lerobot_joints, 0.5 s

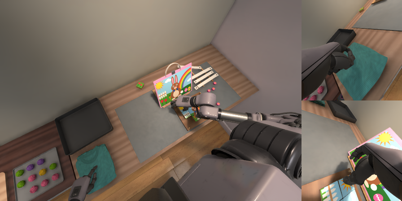R joints -50 51 133 29 -36 4, 260 -329 95, 0 0 -100, 85 52 0, 60, tips 15 9 124, 24 84 125, 5 84 125, -11 40 66, -27 38 59. L joints -50 52 133 30 -37 3, 260 329 94, -1 0 -100, -85 53 1, 0, tips 33 -78 94, 26 -110 122, 5 -40 64, -11 -37 58, -27 -36 54. Torso joints 600. Base. Head -39 69. Camera 203 -35 828, 28 -23 -93, -63 -77 0
{"right_j1.pos": -50.1, "right_j2.pos": 51.5, "right_j3.pos": 132.9, "right_j4.pos": 29.3, "right_j5.pos": -36.3, "right_j6.pos": 3.7, "right_grip.pos": 63, "right_thumb_x.pos": 15.3, "right_thumb_y.pos": 9.0, "right_thumb_z.pos": 124.4, "right_index_x.pos": 23.9, "right_index_y.pos": 84.2, "right_index_z.pos": 125.5, "right_middle_x.pos": 5.0, "right_middle_y.pos": 84.3, "right_middle_z.pos": 125.4, "right_ring_x.pos": -11.3, "right_ring_y.pos": 40.2, "right_ring_z.pos": 66.2, "right_little_x.pos": -27.1, "right_little_y.pos": 38.0, "right_little_z.pos": 59.1, "left_j1.pos": -49.6, "left_j2.pos": 51.5, "left_j3.pos": 132.9, "left_j4.pos": 30.5, "left_j5.pos": -37.1, "left_j6.pos": 3.0, "left_grip.pos": 0, "left_thumb_x.pos": 33.0, "left_thumb_y.pos": -78.0, "left_thumb_z.pos": 94.3, "left_index_x.pos": 26.4, "left_index_y.pos": -110.2, "left_index_z.pos": 121.7, "left_middle_x.pos": 5.0, "left_middle_y.pos": -40.4, "left_middle_z.pos": 63.9, "left_ring_x.pos": -11.2, "left_ring_y.pos": -37.1, "left_ring_z.pos": 58.4, "left_little_x.pos": -26.9, "left_little_y.pos": -36.4, "left_little_z.pos": 54.4, "t1.pos": 600.3, "forward.pos": 0.0, "left.pos": 0.0, "turn_left.pos": 0.0, "pan.pos": -39.4, "tilt.pos": 68.7}

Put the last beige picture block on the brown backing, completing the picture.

{"right_j1.pos": -50.6, "right_j2.pos": 52.0, "right_j3.pos": 132.8, "right_j4.pos": 28.9, "right_j5.pos": -35.6, "right_j6.pos": 4.3, "right_grip.pos": 63, "right_thumb_x.pos": 15.4, "right_thumb_y.pos": 9.1, "right_thumb_z.pos": 124.4, "right_index_x.pos": 24.3, "right_index_y.pos": 84.4, "right_index_z.pos": 125.5, "right_middle_x.pos": 5.0, "right_middle_y.pos": 84.7, "right_middle_z.pos": 125.5, "right_ring_x.pos": -11.4, "right_ring_y.pos": 40.2, "right_ring_z.pos": 66.3, "right_little_x.pos": -27.2, "right_little_y.pos": 38.0, "right_little_z.pos": 59.2, "left_j1.pos": -49.4, "left_j2.pos": 51.1, "left_j3.pos": 133.0, "left_j4.pos": 30.5, "left_j5.pos": -37.6, "left_j6.pos": 2.6, "left_grip.pos": 0, "left_thumb_x.pos": 32.5, "left_thumb_y.pos": -78.6, "left_thumb_z.pos": 93.7, "left_index_x.pos": 26.7, "left_index_y.pos": -109.5, "left_index_z.pos": 121.6, "left_middle_x.pos": 5.0, "left_middle_y.pos": -40.1, "left_middle_z.pos": 63.8, "left_ring_x.pos": -11.2, "left_ring_y.pos": -37.0, "left_ring_z.pos": 58.9, "left_little_x.pos": -26.7, "left_little_y.pos": -36.0, "left_little_z.pos": 54.9, "t1.pos": 600.3, "forward.pos": 3.7, "left.pos": 9.0, "turn_left.pos": 6.7, "pan.pos": -39.4, "tilt.pos": 68.7}
